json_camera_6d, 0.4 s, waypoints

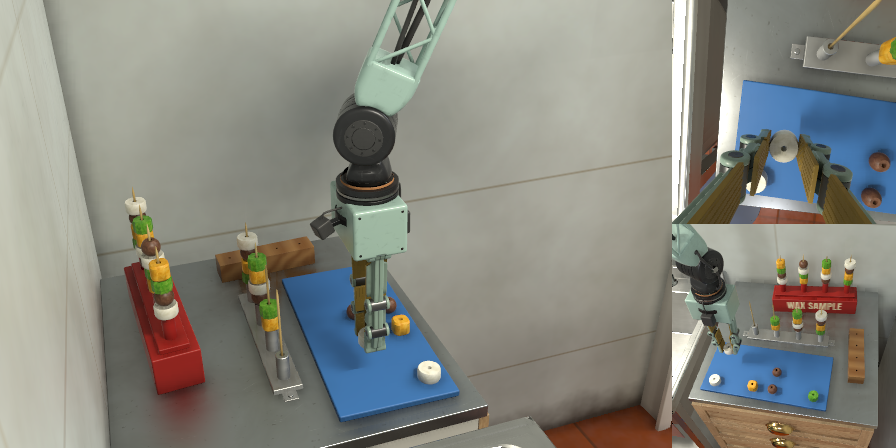R 53 166 1157, 4 88 47, -28 -44 85, 36. Camera 1689, -3 -88 -47
{"arm": {"position": [0.053, 0.166, 1.157], "rotation": [-0.958, 0.162, -0.235, -0.284, -0.438, 0.853], "gripper": 0.036}}

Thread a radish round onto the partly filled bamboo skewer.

{"arm": {"position": [-0.024, 0.116, 1.200], "rotation": [-0.954, 0.170, -0.246, -0.297, -0.438, 0.849], "gripper": 0.032}}
